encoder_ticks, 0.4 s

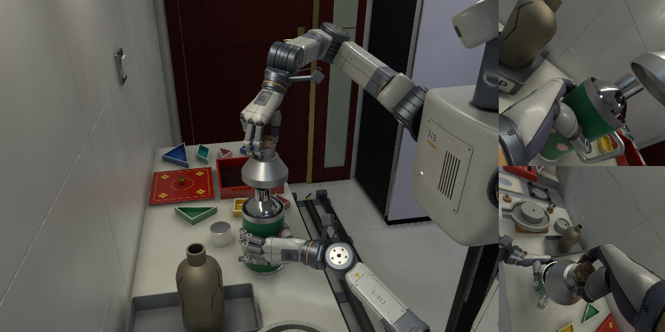R joints 132 58 -112 117 -74 55 -164, 487 -161 319, 2 3 -100, 74 67 4, 42, tips 15 17 124, 24 74 125, 6 74 125, -10 43 56, -22 42 51. L joints 22 17 -60 109 -31 -33 144, 505 -126 114, 28 -95 -8, -96 -29 0, 96, tips -1 18 118, 22 -98 123, 3 -98 124, -14 -98 120, -30 -124 85. Torso joints 637. Base. Camera 637 697 750, -11 -87 -48, -99 15 -4
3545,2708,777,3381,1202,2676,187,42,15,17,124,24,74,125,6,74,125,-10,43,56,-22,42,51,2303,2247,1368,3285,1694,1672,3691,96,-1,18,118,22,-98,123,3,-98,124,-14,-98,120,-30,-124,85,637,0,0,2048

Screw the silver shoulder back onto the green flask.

3480,2680,768,3392,1153,2601,191,27,17,45,117,22,60,122,6,59,121,-11,42,56,-21,41,52,2302,2247,1364,3286,1697,1672,3690,86,-4,-9,122,20,-78,124,4,-78,123,-13,-78,120,-31,-125,83,638,0,0,2048
